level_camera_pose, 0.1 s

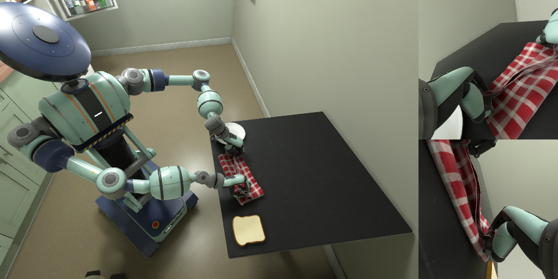R 119 802 389, 54 72 -44, 81 -30 50, 0, tips 18 37 106, 19 50 108, 7 45 63, -10 43 56. L 89 813 606, -1 99 -15, -100 0 5, 0, tips 18 -37 106, 20 -51 108, 6 -45 63, -10 -43 56. Camera 826, -4 75 66, 100 5 0
R530700347554572456581470550000t500500500i500500500m500500500r500500500 L522703401499599485400500505000t500500500i500500500m500500500r500500500

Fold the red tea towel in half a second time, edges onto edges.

R530701347556569454580469552000t501511495i503489492m500499500r500499500 L523703402499599485400500504000t501489494i501510493
